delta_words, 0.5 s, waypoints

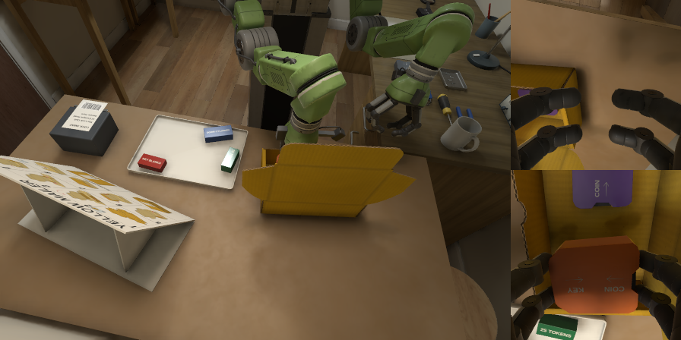R 121 540 386, -1 100 0, 2 0 -100, 72, tips 18 -45 146, 18 42 146, -18 44 146, -18 -45 146. L 368 511 488, -18 95 -25, 98 17 -6, 24, tips 18 20 130, 18 -20 130, -18 -19 130, -18 20 131. Base. Camera 642, 5 82 56, 100 -6 0

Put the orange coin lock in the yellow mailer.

R right 14 down 76 near 6 cw 3 tipright 1 close 15t500510500i500485499m500484499r500517499 L left 1 close 1t500499500i500500500m500500500r500501500 B501500500
